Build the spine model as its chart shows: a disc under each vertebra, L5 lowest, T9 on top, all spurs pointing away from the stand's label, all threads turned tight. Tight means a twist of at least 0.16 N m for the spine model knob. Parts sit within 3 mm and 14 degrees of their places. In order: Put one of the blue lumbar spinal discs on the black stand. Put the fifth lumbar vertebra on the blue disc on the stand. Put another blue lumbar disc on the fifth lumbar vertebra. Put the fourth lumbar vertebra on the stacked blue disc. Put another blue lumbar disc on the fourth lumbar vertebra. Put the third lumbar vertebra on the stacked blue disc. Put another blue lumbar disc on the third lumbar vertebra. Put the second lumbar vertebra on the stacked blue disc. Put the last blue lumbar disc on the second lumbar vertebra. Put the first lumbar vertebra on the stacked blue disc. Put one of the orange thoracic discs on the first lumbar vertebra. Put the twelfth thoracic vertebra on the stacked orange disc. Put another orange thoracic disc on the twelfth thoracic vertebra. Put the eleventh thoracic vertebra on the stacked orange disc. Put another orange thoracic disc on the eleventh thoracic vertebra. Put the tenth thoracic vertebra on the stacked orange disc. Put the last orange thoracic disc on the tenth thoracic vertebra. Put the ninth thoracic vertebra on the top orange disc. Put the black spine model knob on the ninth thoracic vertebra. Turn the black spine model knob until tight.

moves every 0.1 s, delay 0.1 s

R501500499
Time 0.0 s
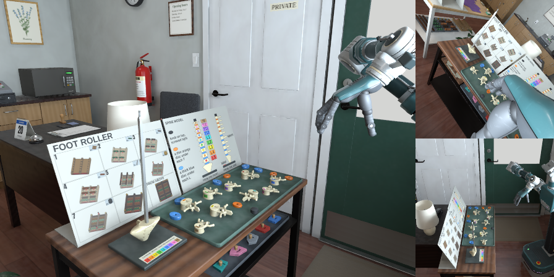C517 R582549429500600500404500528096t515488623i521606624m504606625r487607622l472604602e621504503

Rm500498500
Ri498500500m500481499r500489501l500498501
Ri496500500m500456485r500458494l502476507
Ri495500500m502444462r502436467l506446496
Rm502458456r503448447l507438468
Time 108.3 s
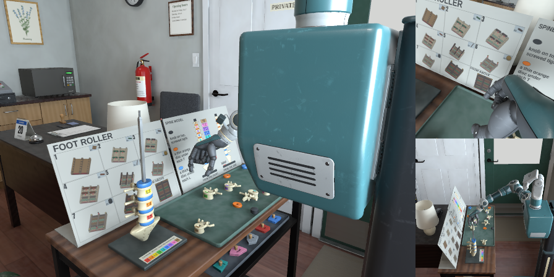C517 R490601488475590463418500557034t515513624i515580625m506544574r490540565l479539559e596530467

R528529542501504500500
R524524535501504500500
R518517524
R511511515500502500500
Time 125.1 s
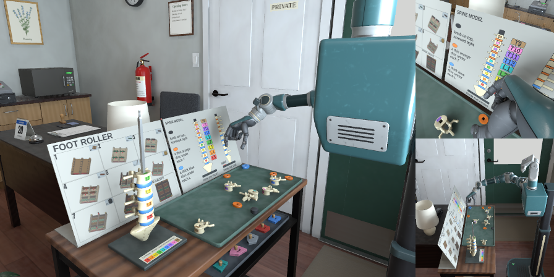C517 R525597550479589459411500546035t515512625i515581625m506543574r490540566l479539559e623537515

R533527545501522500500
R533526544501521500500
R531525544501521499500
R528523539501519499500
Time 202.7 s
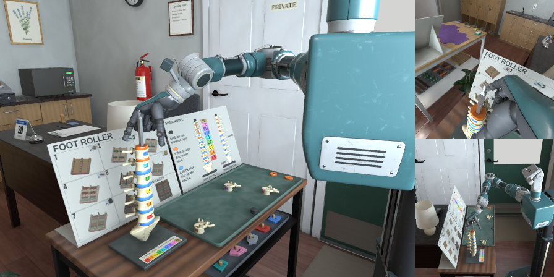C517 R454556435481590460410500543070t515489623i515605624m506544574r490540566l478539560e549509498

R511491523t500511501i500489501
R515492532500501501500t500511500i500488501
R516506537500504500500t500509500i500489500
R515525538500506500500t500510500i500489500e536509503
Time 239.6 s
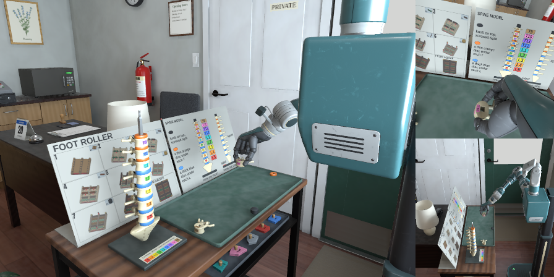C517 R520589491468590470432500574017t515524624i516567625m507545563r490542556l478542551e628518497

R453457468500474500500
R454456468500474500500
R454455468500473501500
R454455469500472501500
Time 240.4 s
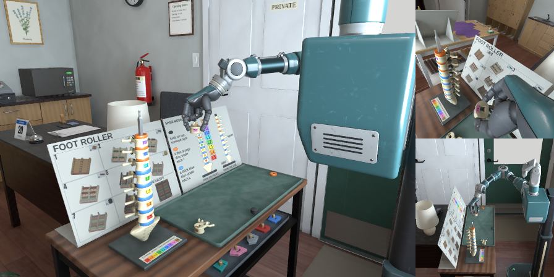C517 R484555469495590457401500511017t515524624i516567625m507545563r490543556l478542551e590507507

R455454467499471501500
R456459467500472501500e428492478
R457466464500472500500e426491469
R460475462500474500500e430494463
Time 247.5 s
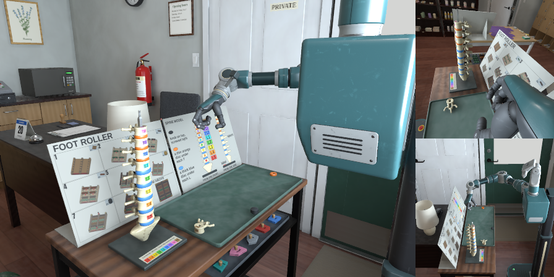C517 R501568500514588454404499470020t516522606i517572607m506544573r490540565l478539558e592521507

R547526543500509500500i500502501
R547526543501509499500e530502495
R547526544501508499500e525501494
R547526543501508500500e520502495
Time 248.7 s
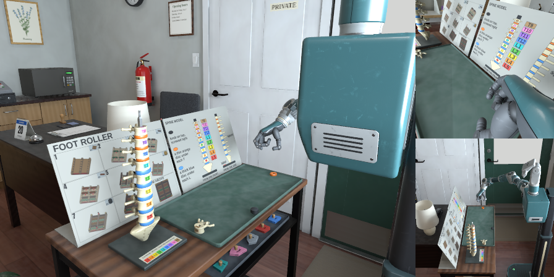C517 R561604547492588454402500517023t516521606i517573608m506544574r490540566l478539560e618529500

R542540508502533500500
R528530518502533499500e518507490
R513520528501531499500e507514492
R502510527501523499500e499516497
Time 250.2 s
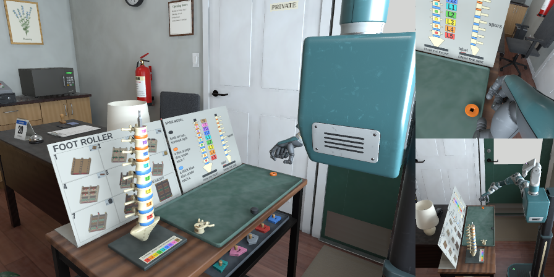C517 R575621561468590470431500573023t516520606i517573608m506544574r490540566l478539560e630534494

hold
R496503496
R491508493
R485515490e495518497
R484519490e494524495
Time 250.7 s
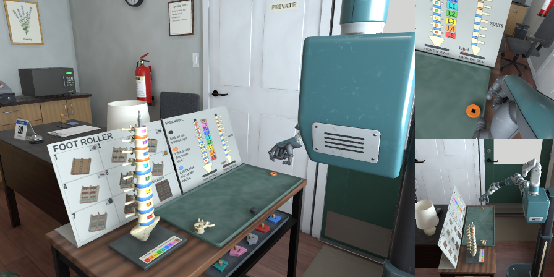C517 R573623560468590470431500572023t516520606i517573608m506544574r490540566l478539560e629536494

R488522491e492526494
R494521495e490524494
R499517498e490521495
R500512498e491516497
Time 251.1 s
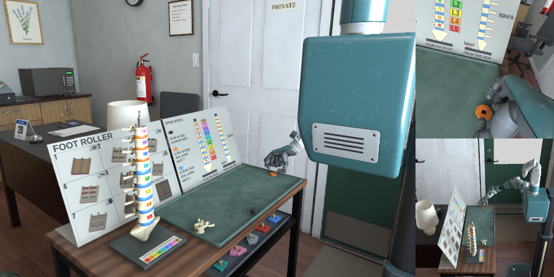C517 R568632558468590470431500573023t516520606i517573608m506544574r490540566l478539560e626545492

Re495509498
R500501498
hold
hold
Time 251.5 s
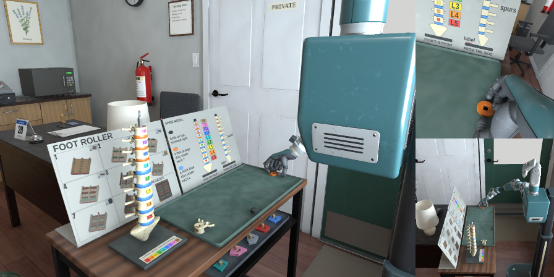C517 R568634558468590470431500573023t516520606i517573608m506544574r490540566l478539560e625547491

Rt501503500i500497500
Rt501505500i500495500
hold
Ri500495500
Rt500502500i501495500
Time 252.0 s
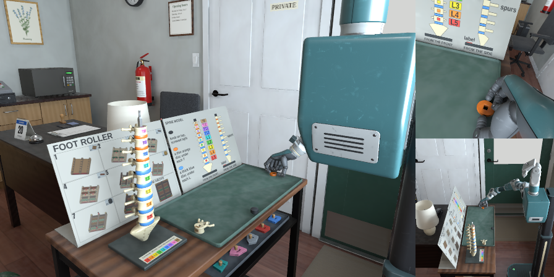C517 R568634558468590470431500573017t517524606i517569608m506544574r490540566l478539560e625547491

Ri501495500
Rt500498500i500499499
Rt500501499i500498498m500500499r500500499l501500499
Rt500504499i500496498m500500497r500500497l501500497
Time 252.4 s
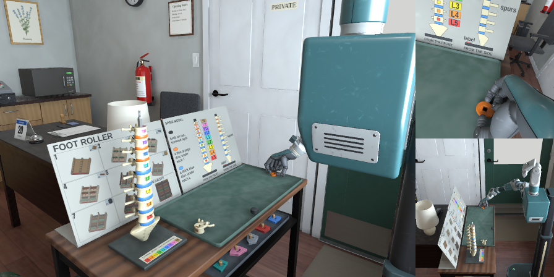C517 R568634558468590470431500573015t517525606i518566608m506544574r490540566l478539560e625547491

Rt500506498i501495498
R500498498m500500497r500500497
R500492498t500506498i501493498m500500497r500500497l501500497
R500483498t500504499i501494499m500500497
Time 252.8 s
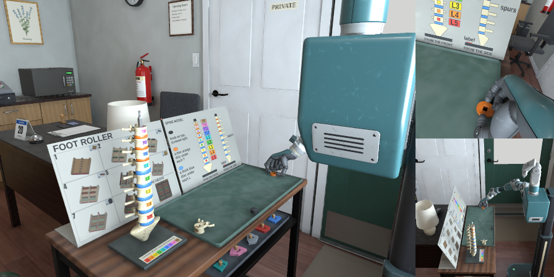C517 R568634558468590470431500572013t517526606i518566607m506544571r490540563l479539557e626547491

R498469497t500502499i500496499m500500497r500500497
R492459493m500500497l500501498
R476456484500499500500r500501498
R461459474i501495498
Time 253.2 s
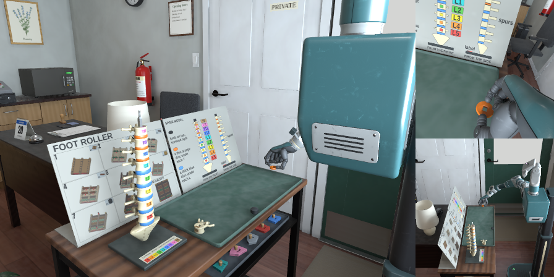C517 R566621556468590470431500573013t517527607i517566608m506544567r490540560l479540554e632534492

R451460468500498500500t500503498m500501498l500501499
R450460466500497500500t500504498i501494497r499501498l500501499
R450461465i501493497m500501498l500501498
R452462463499498500500t500505498m500500498
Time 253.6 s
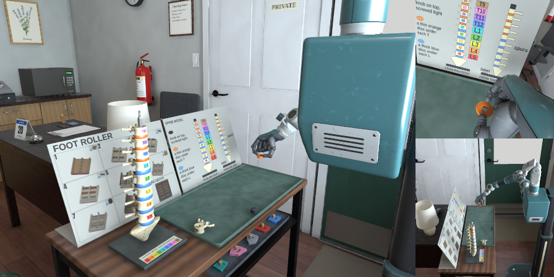C517 R549608546469590470429500571013t518527607i517566608m506545565r490541559l479541553e634527493

R454463460499498500500r500501499
R456463458500498500500t500506497m500500499r500501499l500500499
R458463455500498500500
R460464452499498501500
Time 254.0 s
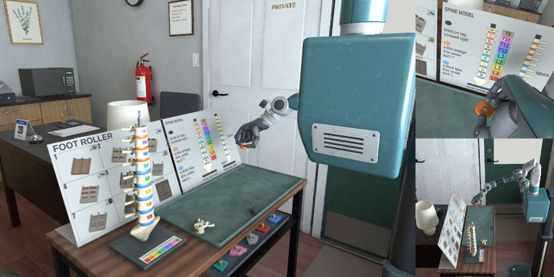C517 R527591530470590469427500568013t518527607i517566608m506545563r490542557l478542551e631525495

R463465450
R465465448500499500500
R466465448500498500500
R466466447
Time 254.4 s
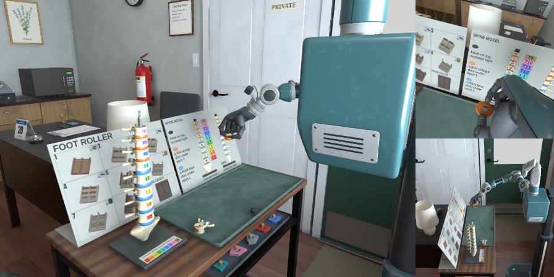C517 R513578513470590468426500567013t518527607i517566608m506545563r490542556l478542551e627528497

R467466447499498500500
R467466447
R467466447500498499500
R466466447
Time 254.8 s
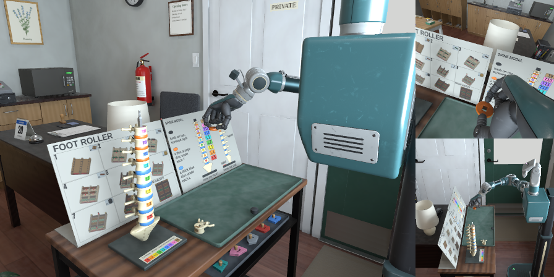C517 R498564493471590467425500566013t518527607i517566608m506545563r490542556l478542551e613535501

R466466447500498500500e437505504
R466466447e435498501
R467466447500498500500
R467468448
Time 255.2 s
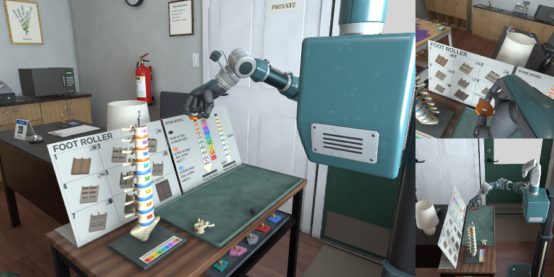C517 R481548470472590466423500564013t518527607i517566608m506545563r490542556l478542551e580537503

R467472449
R468477451500499500500
R469482455501498500500t499503498i501494498r500501499e449482483
R472486460t499501498i501496498m500500501r500501500l500500501e458482483
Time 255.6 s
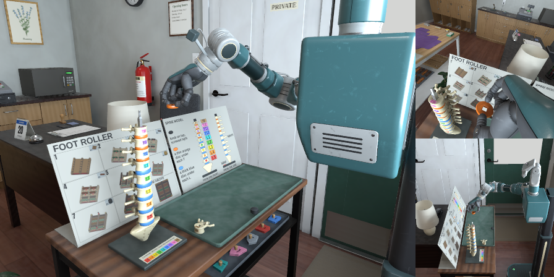C517 R469538453472590466422500563013t518527607i517566608m506545563r490542556l478542551e559534499

R478491470t499502498m500500502r500500501e469487485
R486495479r500499502l501499502
R493498490m500499502r500499502
R498499496t499501499
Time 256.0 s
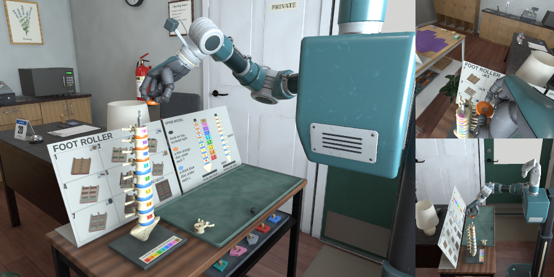C517 R458534440473590466421500562013t517527606i518566608m506545565r490542558l478541552e544528493

hold
hold
hold
hold
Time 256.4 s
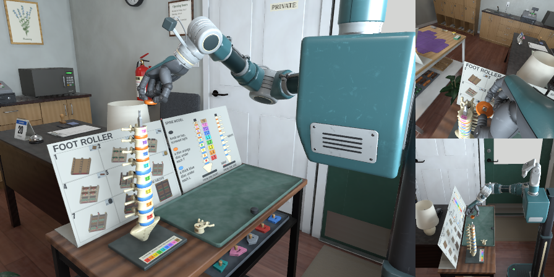C517 R458534440473590466422500562013t517527606i518566608m506544566r490542558l479541553e544528493

R501500498
hold
R501500498
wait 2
R495501492500499500500
R489501485500497500500
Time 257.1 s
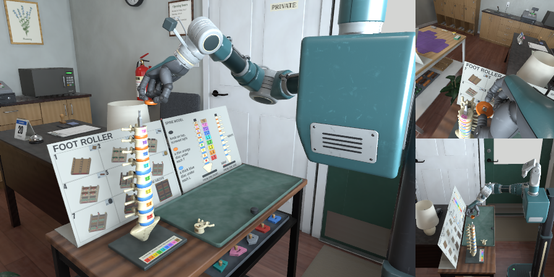C517 R458534440473590466422500562013t517527606i518566608m506544566r490542558l479541553e543528493

R485501480500496500500
R485501480500497500500
R491504486
R497506493
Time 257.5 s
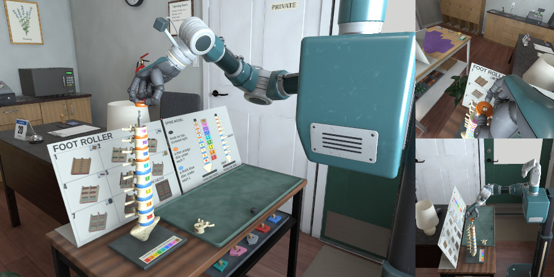C517 R452535433475590465419500558013t517527606i518566608m506544566r490542558l479541553e537528489

R500509498
R501511499
R500513498
R500514498
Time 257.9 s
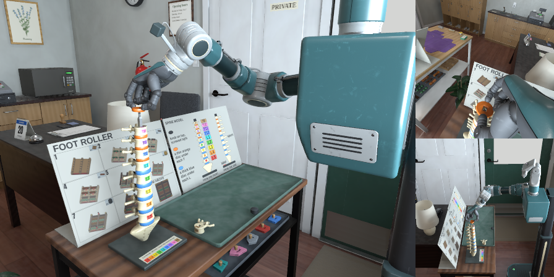C517 R452538432474590465419500558013t517526606i518566608m506544566r490542558l479541553e538530489

R500515499
R500516499
R499515499t501503499i500496499m500500501l500500501e504505502
R499512499t501502499e504504502
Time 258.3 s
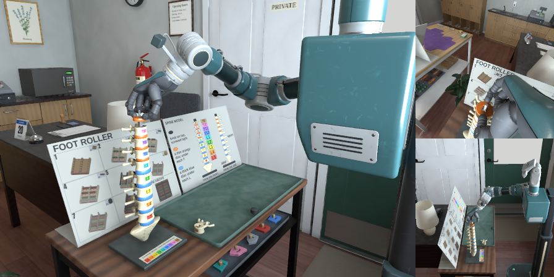C517 R452544432474590465419500558013t517526606i518566608m506544566r490542558l479541553e539534489

R500507499t501503498
Rt500504498i501496499m500501499r500500499l500500499
R499502498t499504498i501495498m500501498r500501498l500501498
Rt499505498i501494497m500500497
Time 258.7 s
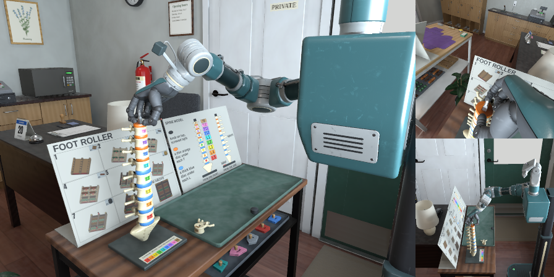C517 R452547432474590465419500558013t518527606i517565608m506544566r490542559l478541553e540535489

Rt500504498i501495498m500500498
Rt500501499i500498499m500500501r500500501l500499501
R499500499t500499500i500501500r500499501l500499501
Rt500498500
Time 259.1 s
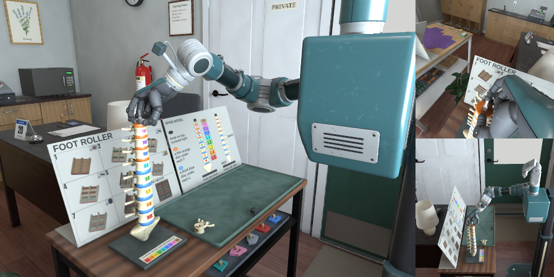C517 R452548432474590465419500558013t518527606i517566608m506545565r490543557l478541552e540535489

R499498499t500497500i500502500
R501494501t500497500i500503500
R504489503t499494500i499507500m500499502r500500501l501500501
R505486504t498496500m500499505r500498503
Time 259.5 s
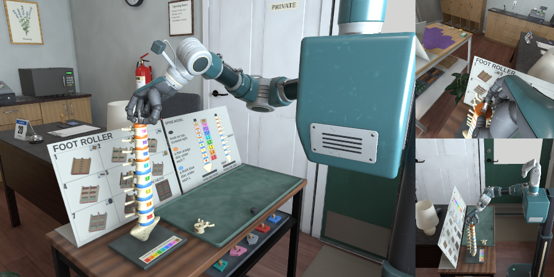C517 R452546433474590465419500558018t518523606i517568608m506545566r490542558l478541553e540535489

R505486504m500500506r500497504l501498503
R503490502t499500500m500500506r500498504l501498503
Rr500500502l501498503
Ri500500499r500500502l500500502
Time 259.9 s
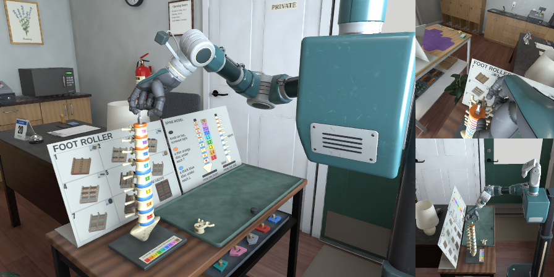C517 R454542435474590465419500558024t516520606i516574608m506544572r490539562l479539556e541532490

Rm500500501r500500502l500500502
hold
Rt500499504i499504506l500500502
Rt501491513i498513515r500501501
Rt502479517i498525516r500501501
Rt498472512i500526509r500501501l500501501
